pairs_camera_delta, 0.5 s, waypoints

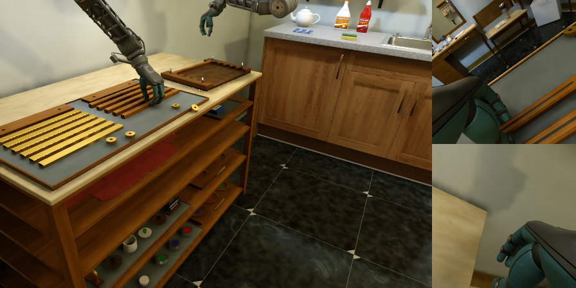R -53 -618 1709, -5 86 50, -67 -40 62, 26, tips 15 27 124, 24 67 125, 6 67 125, -10 40 66. L -243 -158 1156, -5 87 49, -86 -28 43, 15, tips 15 -28 125, 21 -58 124, 4 -58 121, -10 -40 66. Base. Camera 1295, 5 -87 -50

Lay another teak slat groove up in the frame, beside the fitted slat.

R: position x=+0 y=+0 z=+0 grip=+1 index index_x=+0 index_y=+0 index_z=+0 middle middle_x=+0 middle_y=-1 middle_z=+0 ring ring_x=+0 ring_y=+0 ring_z=-1 | L: position x=+2 y=-29 z=-13 grip=-14 thumb thumb_x=+0 thumb_y=-3 thumb_z=-1 index index_x=+0 index_y=+3 index_z=+0 middle middle_x=+0 middle_y=+2 middle_z=-1 ring ring_x=+0 ring_y=+0 ring_z=+0 | base forward=+0 left=+0 turn_left=+0.0
